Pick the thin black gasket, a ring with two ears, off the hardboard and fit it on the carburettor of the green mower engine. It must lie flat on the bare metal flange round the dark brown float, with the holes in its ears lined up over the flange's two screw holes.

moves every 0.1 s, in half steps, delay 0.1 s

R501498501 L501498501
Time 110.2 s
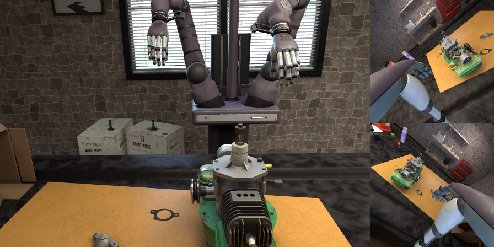C519 R479531528500600500494500400114t515476637i521609641m504609641r487610636l472611618e499476644 L578545488500600500506500600114t515524637i521391641m504391641r487390636l472389618e633473591

Lm500502500
Li498500500m500520499r500512501l500503502
Li496500500m500553482r501549491l498528508
Li495500500m502565459r502571464l501567494
Li496500500m503549444r504560438l505576460
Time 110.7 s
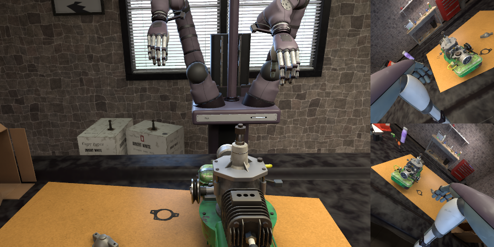C519 R479531528500600500494500400114t515476637i521609641m504609641r487610636l472611618e499476644 L578545488500600500506500600099t515525637i518391641m504430631r488424633l471407625e633473591

Lr503529451l507546439
Lr501506472l504512453
Lm500501494r500500490l502498483
Ll501499495
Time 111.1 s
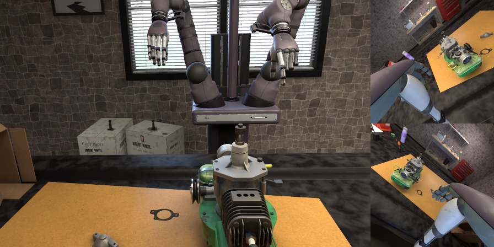C519 R479531528500600500494500400114t515476637i521609641m504609641r487610636l472611618e499476644 L578545488500600500506500600082t515525637i515391641m507464582r491468574l477469566e633473591

Rm500498500
Ri498500500m500476498r500488501l500497502 Ll500499497
Ri496500500m501443479r501451491l498472508
Ri495500500m502434452r502429464l501433494
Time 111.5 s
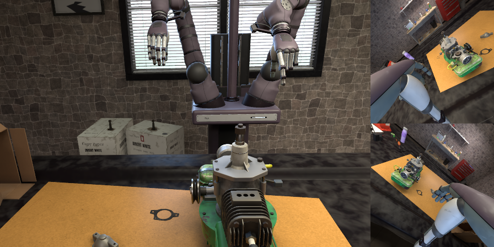C519 R479531528500600500494500400111t515476637i520609641m504594640r487602637l472609619e499476644 L578545488500600500506500600082t515525637i515391641m507465580r491468570l478468563e633473591

Ri496500500m502455446r504440438l505424460
Rm502482463r503471451l507454439
Rl504488453
Rm500499495r500499492l502501483
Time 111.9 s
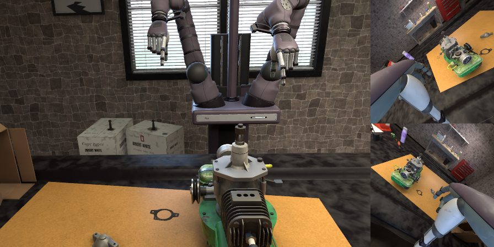C519 R479531528500600500494500400082t515475637i515609641m506536583r491532578l477529574e499476644 L578545488500600500506500600082t515525637i515391641m507465580r491468570l478468563e633473591

Rt500501500i500499500r500501493l501501495
R500508492t500511502i500488500
R499522476t500513502i500488500
R495540458500502500500t500515502i500488500
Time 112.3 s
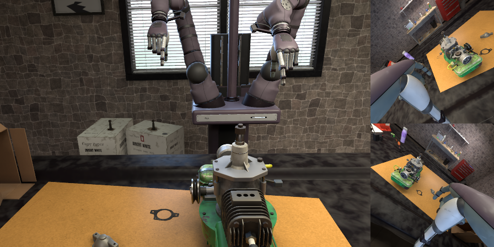C519 R479532528500600500494500400074t515480638i515602641m506535580r492532570l478531563e499476644 L578545488500600500506500600082t515525637i515391641m507465580r491468570l478468563e633473591

R493550445i500488500
R494562433500504500500i500488499
R491570422i500488494
R491580411499504501500t500504498i500488487
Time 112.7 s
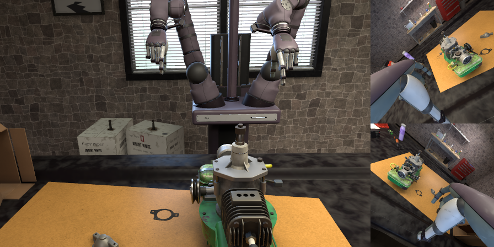C519 R478540518500600501492501400053t515493641i515587640m506535580r492532570l478531563e497474635 L578545488500600500506500600082t515525637i515391641m507465580r491468570l478468563e633473591

R490588404497504500500t500508496i500488484
R490592398497504500500t500511491i500489489
R488594397497504500500t500511486i500489495
R490594395497504500500t499510486i500491499
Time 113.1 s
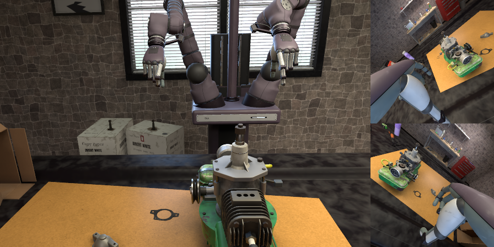C519 R476555502500600501490501400035t516503634i515571623m506535580r492532570l478531563e491474618 L578545487500600500506500600082t515525637i515391641m507465580r491468570l478468563e633473591

R490594395497504500500t499512490
R490594395497506500500t500510495
R490594395t500504499i500497499l500500499
R491594394499504501500t501506499i502491496m500500497r500500498l500501497
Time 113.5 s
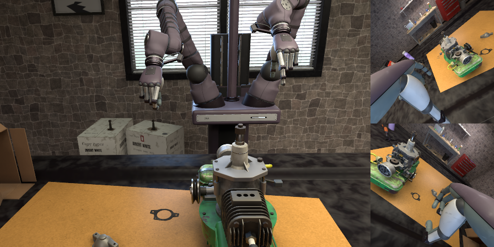C519 R474571484501600501488501401018t515517622i515564623m506535580r492532570l478531563e483479598 L578545488500600500506500600082t515525637i515391641m507465580r491468570l478468563e633473591

R488594394499504501500t500502500i500499500m501500500r499500500l500500499
R488594394497504503500t501503500i500502501m500500501r500500501l500500501
R485594394497506503500i499503501m500500502r500500501
R488592394t500501500i499502500
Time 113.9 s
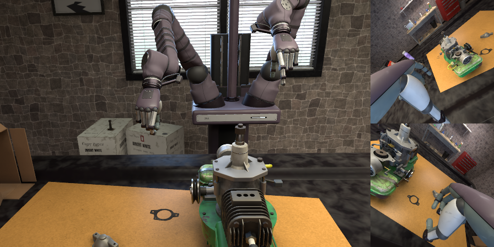C519 R472587466500600501485501401014t516520622i516562622m507535580r491532570l478531562e478489578 L578545487500600500506500600082t515525637i515391641m507465580r491468570l478468563e633473591

R487592395497506500500i500501500
R488594397e498600398
R488596402497504500500e501606404
R488598414497504503500e504606415
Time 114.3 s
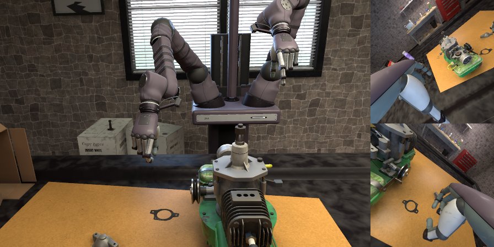C519 R470605447501600501483501401013t515521622i516563622m507535580r491532570l478532563e477507556 L578545488500600500506500600082t515525637i515391641m507465580r491468570l478468563e633474591

R491598431e511598425
R493596450
R496592470499502501500
R497582486
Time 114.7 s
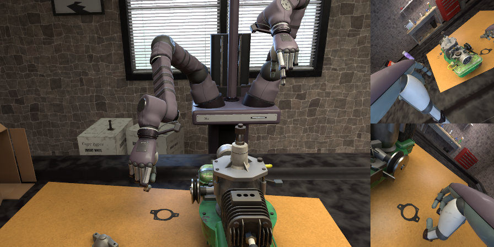C519 R468620438500600501482501402013t515521622i516563622m507535580r491532570l478532563e478519547 L578545487500600500506500600082t515525637i515391641m507465580r491468570l478468563e633473591

R500572494
R500562500
R500550500
R501536501
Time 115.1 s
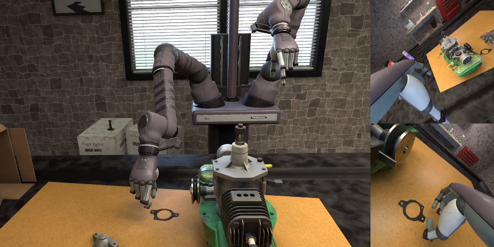C519 R468632437500600501481501402013t515521622i516563622m507535580r491532570l478532563e481527542 L578545488500600500506500600082t515525637i515391641m507465580r491468570l478468563e633473591

hold
R500506503
hold
hold
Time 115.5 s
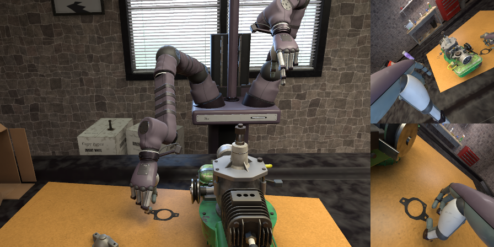C519 R468636437500600500481500402013t515521622i516563622m507535580r491532570l478532563e483530540 L578545488500600500506500600082t515525637i515391641m507465580r491468570l478468563e633473591

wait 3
R503496503
hold
R501496504
hold
hold
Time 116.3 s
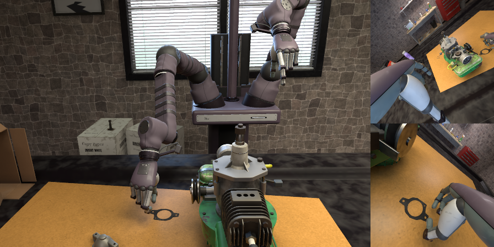C519 R468636437500600500481500402013t515521622i516563622m507535580r491532570l478532563e483529540 L578545488500600500506500600082t515525637i515391641m507465580r491468570l478468563e633473591

hold
R503498503
R504502504
R503506506
R504510507
R503512509
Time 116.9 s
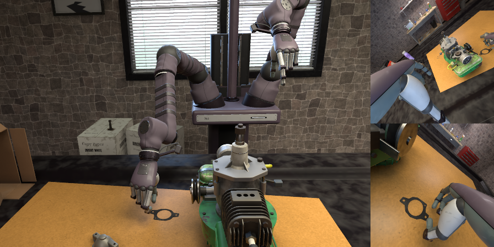C519 R468636437500600500481500402013t515521622i516563622m507535580r491532570l478532563e484529540 L578545488500600500506500600082t515525637i515391641m507465580r491468570l478468563e633473591

R503512509
R503512506
R501510504
R501510504499500499500
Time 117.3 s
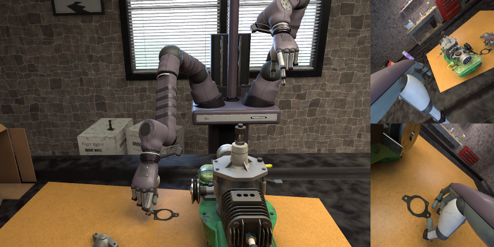C519 R468639438500600500481500402013t515521622i516563622m507535580r491532570l478532563e486529539 L578545488500600500506500600082t515525637i515391641m507465580r491468570l478468563e633473591

R500510503
R503510503
R501510501
R501508501
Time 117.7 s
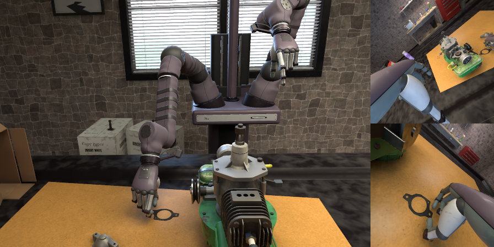C519 R469641438500600500481500402013t515521622i516563622m507535580r491532570l478532563e488530538 L578545488500600500506500600082t515525637i515391641m507465580r491468570l478468563e633473591

R501508501
R501508501
R500510503
R501498504
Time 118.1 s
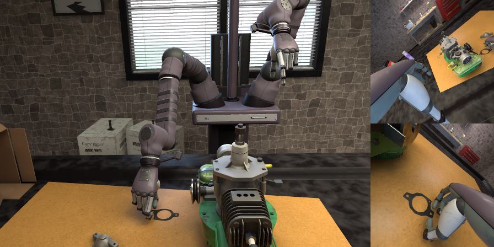C519 R468642438500600500481500402013t515521621i516563622m507535580r491532570l478532563e490531537 L578545488500600500506500600082t515525637i515391641m507465580r491468570l478468563e633473591

hold
Ri499500501
hold
hold
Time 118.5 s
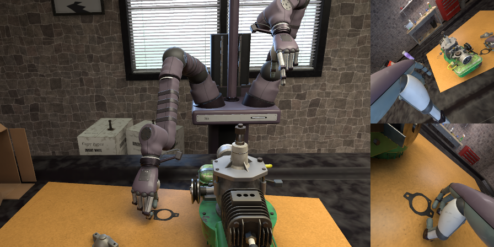C519 R469642438500600500481500402013t515521621i516563622m507535580r491532570l478532563e490531537 L578545487500600500506500600082t515525637i515391641m507465580r491468570l478468563e633473591

hold
Rt501505500i501495500
hold
Ri501495500
R501498501t500502500i500495500
Ri500495500
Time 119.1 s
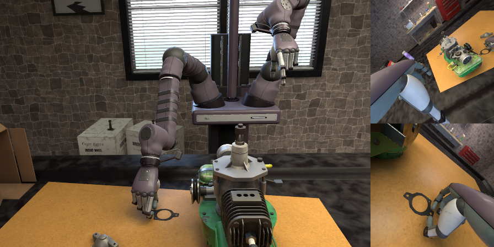C519 R468642438500600500481500402006t516526622i517558623m507535580r491532570l478532563e490531537 L578545488500600500506500600082t515525637i515391641m507465580r491468570l478468563e633473591

Rt500501500i500495500
Rt500503500i500495500
Rt501504500i501495500
Rt500499500i500499500
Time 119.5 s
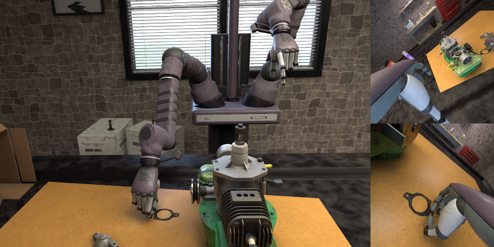C519 R468642438500600500481500402002t516527622i517554623m507535580r491532570l478532563e489531537 L578545488500600500506500600082t515525637i515391641m507465580r491468570l478468563e633473591

Rt500502499i501497498m500500499r500500499l500500499
Rt500503498i501496497m500500496r500500496l500500497
hold
Rt500504499i500495498m500500496r500500496l500500497
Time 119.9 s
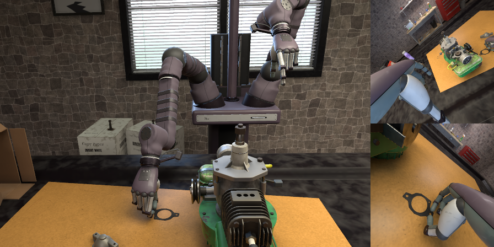C519 R468642438500600500481500402002t516527622i517553623m507535578r491532568l478532562e489531537 L578545488500600500506500600082t515525637i515391641m507465580r491468570l478468563e633473591

Rm500500496r500501496l500501497
Rm500500496l500501497
Rt500504498m500500496r500501497l500501497
Rm500500496r500501497l500501497
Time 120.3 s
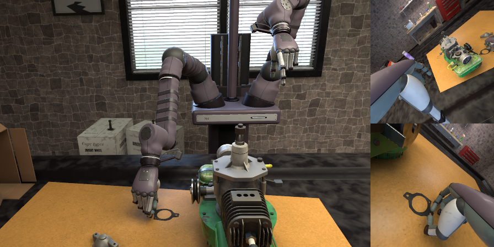C519 R469642438500600500481500402002t516528622i517554623m507535573r491533563l478532558e489531537 L578545488500600500506500600082t515525637i515391641m507465580r491468570l478468563e633473591

R503502509500504500500
R501502516500510500500m500501498r500501498l499501498
R503500525500516500500
R503500534501524501500
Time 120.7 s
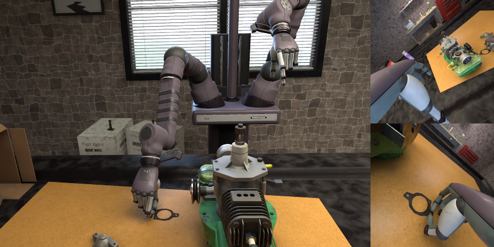C519 R469642438501600500479500402002t516528622i517554623m507535569r491534560l478534555e493530536 L578545488500600500506500600082t515525637i515391641m507465580r491468570l478468563e633473591

R501500541501530501500
R501500547500534503500
R502500554500540503500
R504502558500544503500
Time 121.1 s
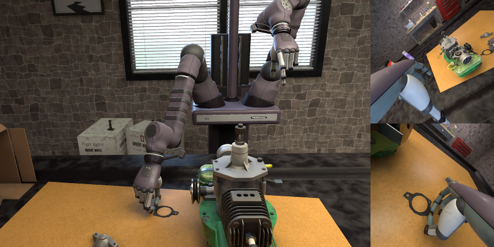C519 R469642444501600500465500406002t516528622i517554623m507536568r491535560l477534554e510528533 L578545488500600500506500600082t515525637i515391641m507465580r491468570l478468563e633473591

R502502562501546501500
R501502564501546501500
R501502564501548501500
R502502565501548501500
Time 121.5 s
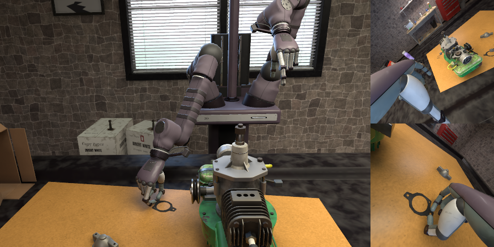C519 R469642453500600499443500418002t516528622i517554623m507536568r491535560l477534554e527528533 L579545488500600500506500600082t515525637i515391641m507465580r491468570l478468563e633473591

R504502564500548500500
R502502562500546500500
R502502559501544501500
R502502557501542501500
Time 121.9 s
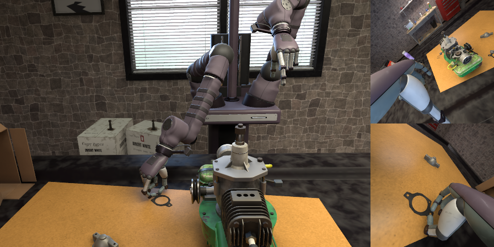C519 R470642463500600499423499436002t517528622i517554623m507536568r491535560l477534554e538529535 L579545488500600500506500600082t515525637i515391641m507465580r491468570l478468563e633473591

R502502551503538500500
R500502548503534500500
R501502541501530499500
R501500538500526500500
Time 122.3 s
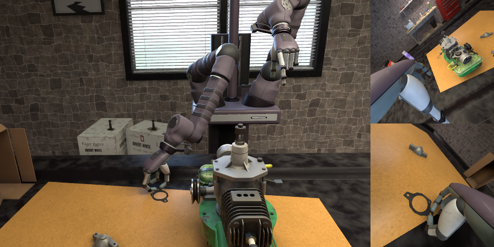C519 R470642471500600499411500454002t517528622i517554623m507536568r491535560l477534554e544529537 L579545488500600500506500600082t515525637i515391641m507465580r491468570l478468563e633473591

R503502531500522500500
R503502528501520501500
R500502520
R500500511500508500500
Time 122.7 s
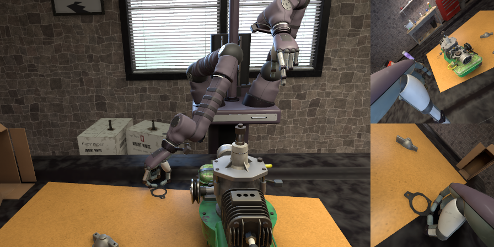C519 R471642476500600499406499466002t517528622i517554623m507536568r491535560l477534554e547529538 L579545488500600500506500600082t515525637i515391641m507465580r491468570l478468563e633473591

R500498506500504500500
hold
hold
Rm500501499r500501500l500501499
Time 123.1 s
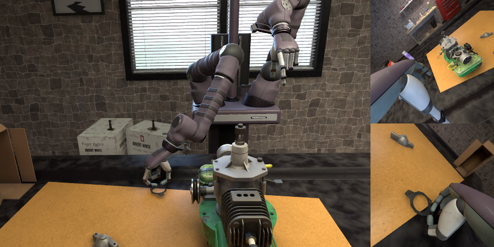C519 R470642478499600500405499470002t517528622i517554623m507536568r491535560l477534554e547530538 L579545488500600500506500600082t515525637i515391641m507465580r491468570l478468563e633473591

Rt500502499i501498499
Rt500499500i500501500m500499500r500499500l500499500
Rt500497500i500502500m500499501r500499500l500499501
Rt499495501i499505500
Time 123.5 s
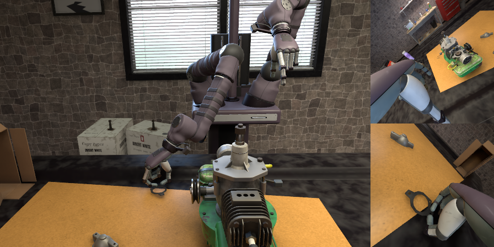C519 R471642478499600500405499470003t517527622i517554623m507536568r491535560l477534553e547530538 L579545488500600500506500600082t515525637i515391641m507465580r491468570l478468563e633473591

Rt499496500i499507500m500500504r500499503l500499503
Rm500499507r500498507l501498505
Rm500500508l501499506
Ri500500499m500500507r500499506l500499505
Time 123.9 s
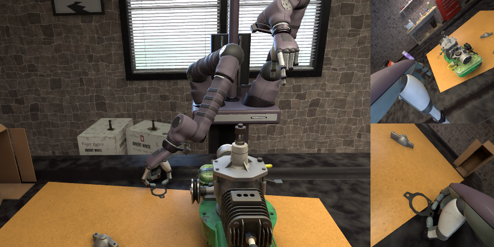C519 R471642478499600500405499470010t516523622i516561623m507535572r491533563l477532557e547530538 L579545488500600500506500600082t515525637i515391641m507465580r491468570l478468563e633473591

Rr500500504
Rm500500503r500500503l500500502
hold
hold
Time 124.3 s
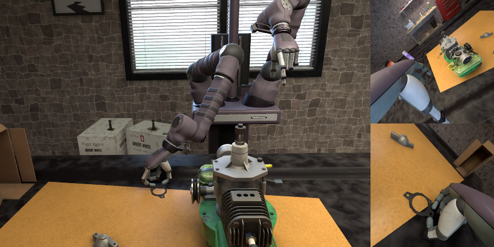C519 R471642478499600500405499470010t516523622i516561623m507535580r491532570l478532562e547530538 L579545488500600500506500600082t515525637i515391641m507465580r491468570l478468563e633473591

Rt501505499i501495500
hold
Rt501504500
Rt500502500i500496500
hold
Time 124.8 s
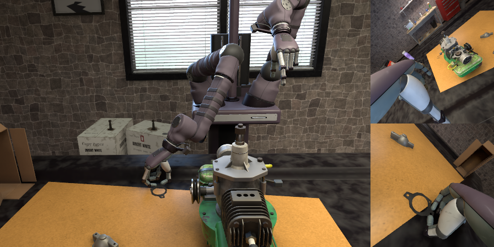C519 R471642478499600500405499470004t516527621i517556623m507535580r491532570l478532562e547530538 L579545488500600500506500600082t515525637i515391641m507465580r491468570l478468563e633473591

Rt500502500
Rt500499500i500499500
Rt500501499i500497498m500500499r500500499l500500499
Rt500502499i501496498m500500496r500500496l500500497
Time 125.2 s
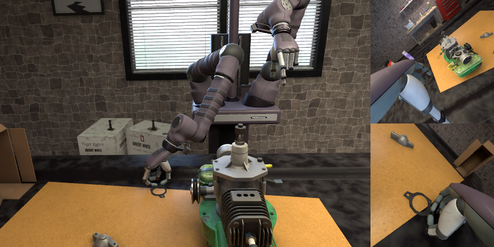C519 R471642478499600500405499470001t516529622i517554623m507535580r491532570l478532562e547530538 L579545488500600500506500600082t515525637i515391641m507465580r491468570l478468563e633473591

Rt500503499i501495498
Rm500500496r500500496l500500497
Rt500503499m500500496r500501496l500501497
Rm500500496l500501497
